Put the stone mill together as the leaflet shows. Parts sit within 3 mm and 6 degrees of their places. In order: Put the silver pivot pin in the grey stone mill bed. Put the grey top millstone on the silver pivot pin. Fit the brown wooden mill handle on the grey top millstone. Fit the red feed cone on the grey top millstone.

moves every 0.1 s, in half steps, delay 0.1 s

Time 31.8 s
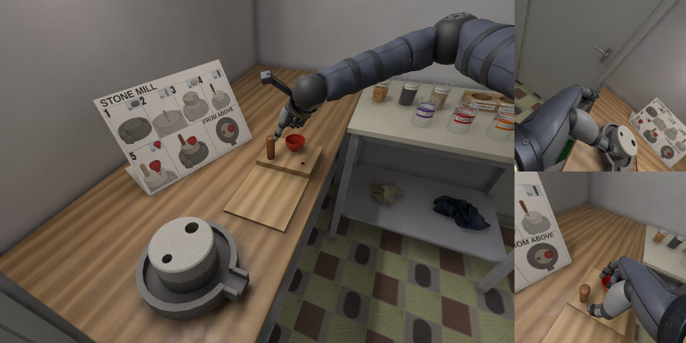C540 R511601413461591514532500595038t515511625i515583626m506544574r490540566l479539560e599540396 L463569252487530594598491517096t515512623i521394624m504394625r487393622l472396602e546611187

R484530505t500504500i500495500
R484534505t500504500i500495500
R485532506
R486532504t500504500
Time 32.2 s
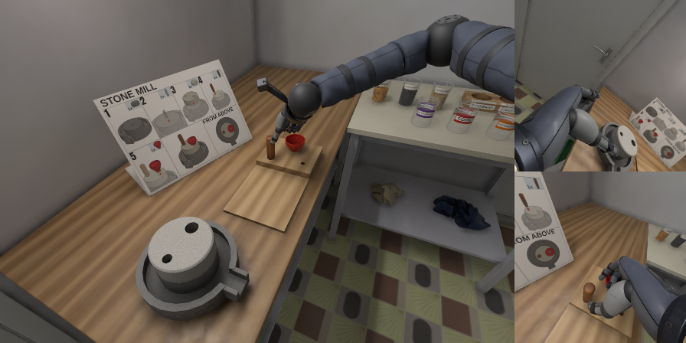C540 R508608415461591514532500595029t515516625i515576626m506544574r490540566l479539560e594542395 L463569252487530594598491517096t515512623i521394624m504394625r487393622l472396602e546611187

R486532504t500504499i500495499l500500499
R486530504t501512498i501487498m500500497r500500498l501501498
R488526505t500501500i500501500m500499500r500500501l501500500
R495516502m500500501r500500501l500500501
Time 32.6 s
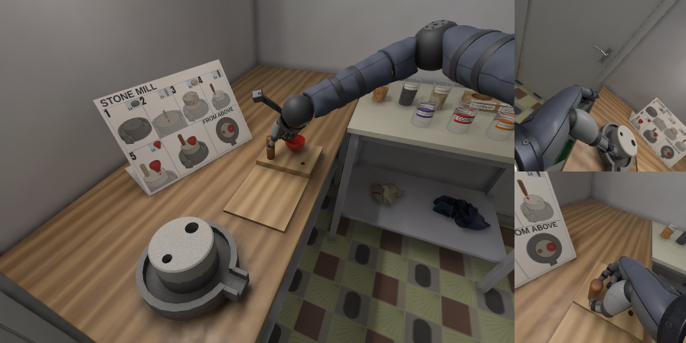C540 R504615416461591514532500595016t516524623i516567624m506544573r490540565l479539559e589544395 L463569252487530594598491517096t515512623i521394624m504394625r487393622l472396602e546611187

R500504500l500500501
hold
Rt500499500
Rt500506500i500495500
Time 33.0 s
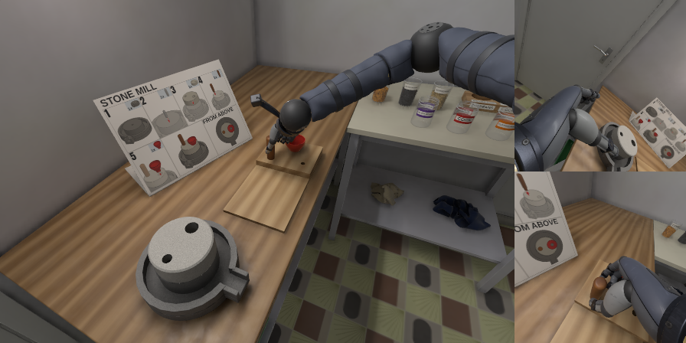C540 R504616416461591514532500595024t515520624i515574625m506544574r490540566l479539560e589544395 L463569252487530594598491517096t515512623i521394624m504394625r487393622l472396602e546611187

Rt500505500
Rt500505500i500495500
Rt500504500i500495500
Ri500495500
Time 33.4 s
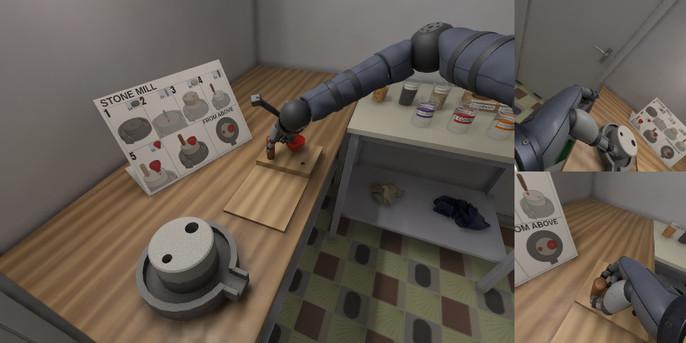C540 R504616416461591514532500595014t515527624i515568625m506544574r490540566l479539560e589544395 L463569252487530594598491517096t515512623i521394624m504394625r487393622l472396602e546611187

Rt500504500i500495500
Rt500499500i500497500
Rt500504499i500495499m500500499r500500499
Rt501510497i501491497m500500497r500500497l500500498
Rt501514496i502488496l501500497
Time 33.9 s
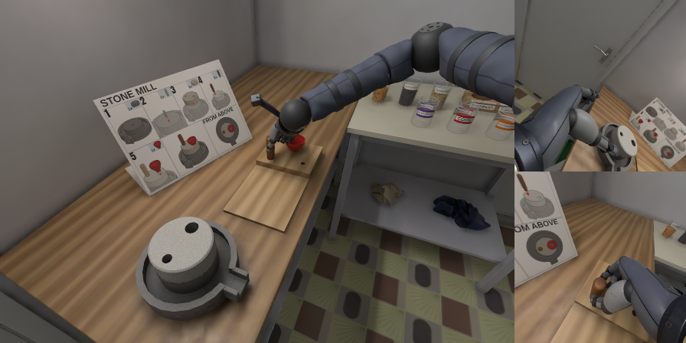C540 R504616416461591514532500595012t515527624i515565625m506544573r490540565l479539559e589544395 L463569252487530594598491517096t515512623i521394624m504394625r487393622l472396602e546611187

Rm500500497r500500497
Rm500500497r500500497l501501497
Ri501488497m500500497r500500497
Rt501512497m500500497r500500497l500500498
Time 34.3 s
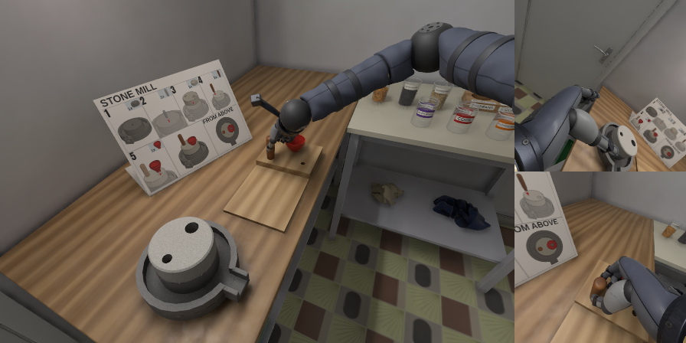C540 R504616416461591514532500595011t515528624i516565625m506544570r490540562l479540556e589544395 L463569252487530594598491517096t515512623i521394624m504394625r487393622l472396602e546611187

Rm500500497r500500497l500500498
R500494500
R500476500m500500497r500501498l500501498
R499458497
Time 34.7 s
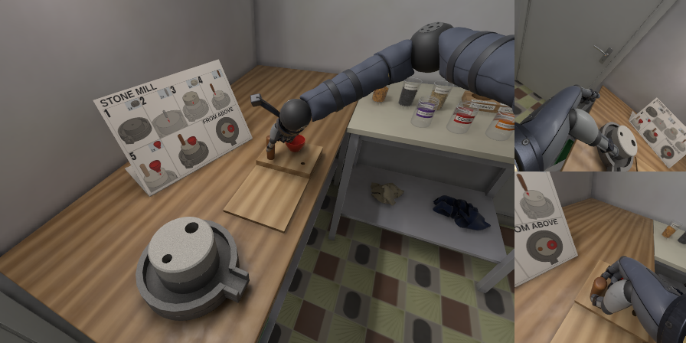C540 R504615416461591514532500595011t515528624i515565625m507544566r490540559l479540553e590543395 L463569252487530594598491517096t515512623i521394624m504394625r487393622l472396602e546611187

R495450488499498502500
R489450475500494500500m500501498r500501499l500501499
R475456451500488500500e488488500
R462462428500482500500e476488498
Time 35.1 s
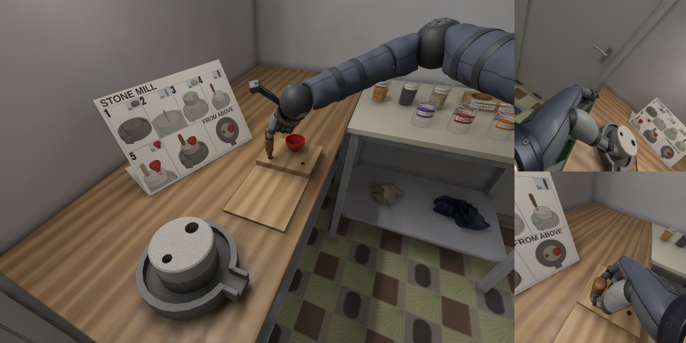C540 R502604412460591512529500596011t515528624i515565625m507544563r490541557l478541552e590541395 L463569252487530594598491517096t515512623i521394624m504394625r487393622l472396602e546611187

R458464416500480500500r499501499e466492495
R459466415500480500500e460492494
R456466415500480500500
R457470414500480500500
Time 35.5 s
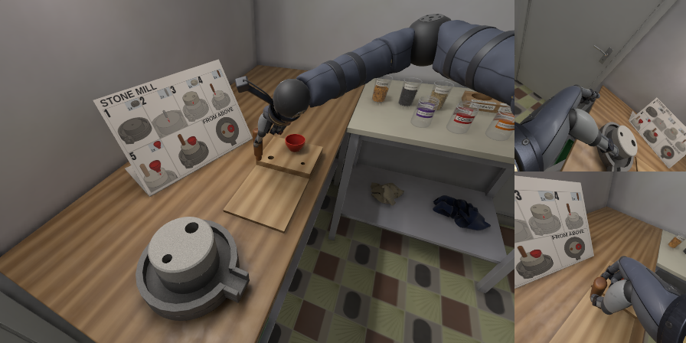C540 R492596391459591505512500599012t515528624i515565625m507545563r490542556l478542551e581539394 L463569252487530594598491517096t515512623i521394624m504394625r487393622l472396602e546611187

R455474413500478500500
R455478413500478500500
R455480413500480500500e442488477
R456482411500480500500
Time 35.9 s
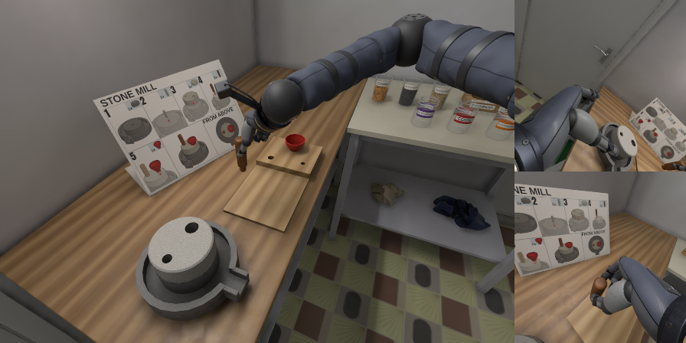C540 R483591374458591500498500600012t515528624i515565625m507545563r490542556l478542551e569538390 L463569252487530594598491517096t515512623i521394624m504394625r487393622l472396602e545611187

R456480411500480500500
R455480413498480499500
R455480413498480499500e442488465
R455482413500478500500e442484460
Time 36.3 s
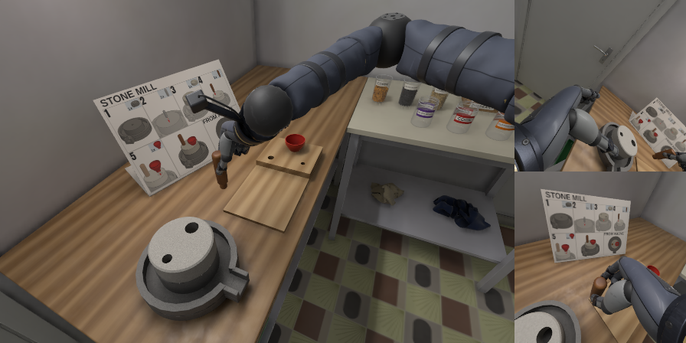C540 R471586351460591492481500598012t515528624i515565625m507545563r490542556l478542551e556536383 L463569252487530594598491517096t515512623i521394624m504394625r487393622l472396602e545611187

R456486411501478503500
R456490411499480502500
R453494412500480500500
R455496413500480500500e445494446
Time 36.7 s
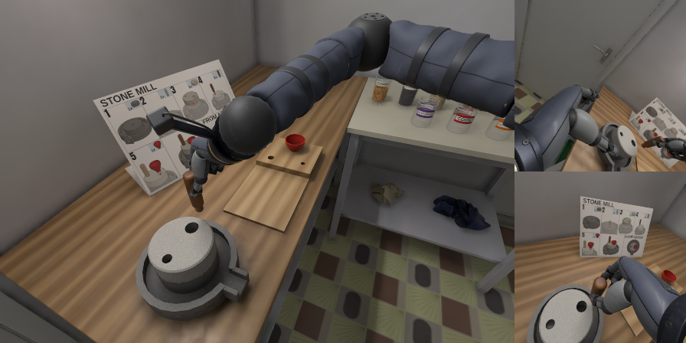C540 R461584331461591486465499594012t515528624i515565625m507545563r490542556l478542551e544535373 L463569252487530594598491517096t515512623i521394624m504394625r487393622l472396602e545611187

R459498415500480500500
R464502425500482500500
R476516452499490502500
R488524477499494502500
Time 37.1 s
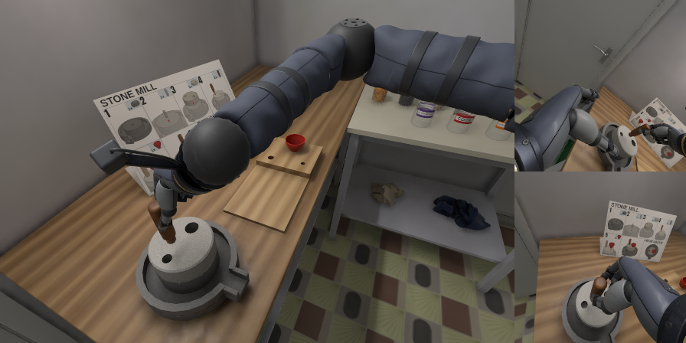C540 R454584316463591482455499589012t515528624i515565625m507545563r490542556l478542551e535535363 L463569252487530594598491517096t515512623i521394624m504394625r487393622l472396602e546611187

R495518493
R500506500
hold
Rt500512497i502487496r500501499
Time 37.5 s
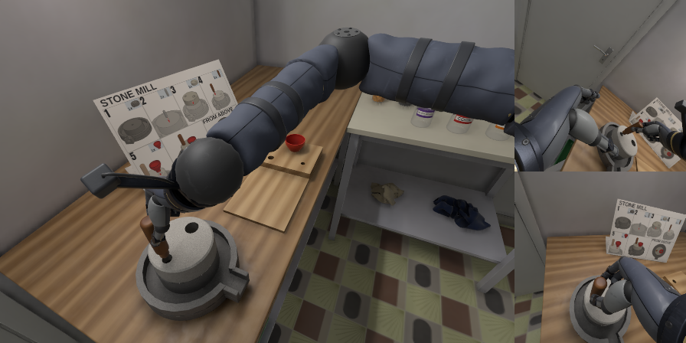C540 R453588315463591481453499588012t515528624i515565625m507545563r490542556l478542551e534537362 L463569252487530594598491517096t515512623i521394624m504394625r487393622l472396602e546611187

hold
hold
hold
R500500500
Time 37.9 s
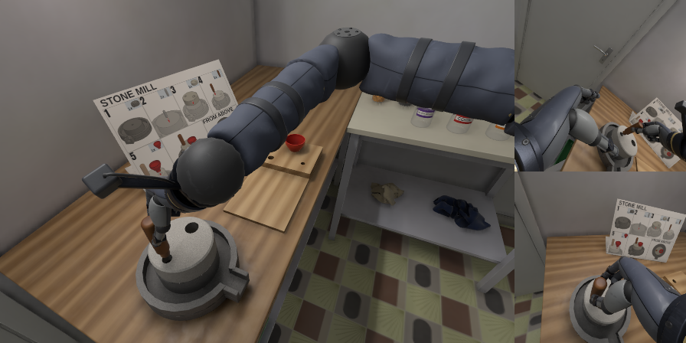C540 R453588315463591481453499588012t515528624i515565625m507545563r490543556l478542551e534537363 L463569252487530594598491517096t515512623i521394624m504394625r487393622l472396602e546611187

R501506498503502499500
R500512496
R499516497502500501500
R501518498502500501500
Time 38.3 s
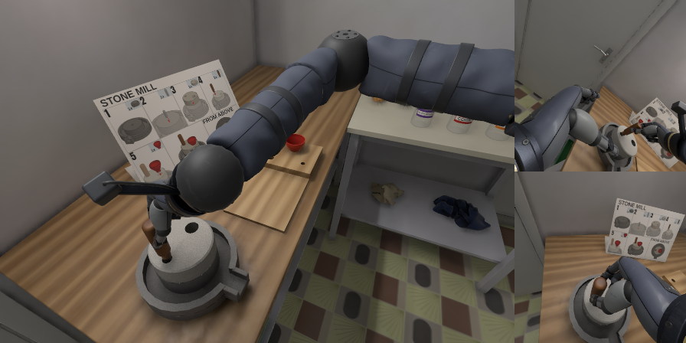C540 R453591314463591483454498589012t515528624i515565625m507545563r490543556l478542551e534538362 L463569252487530594598491517096t515512623i521394624m504394625r487393622l472396602e546611187

R500520500
R500520500e497502498
R500518500
R500514500
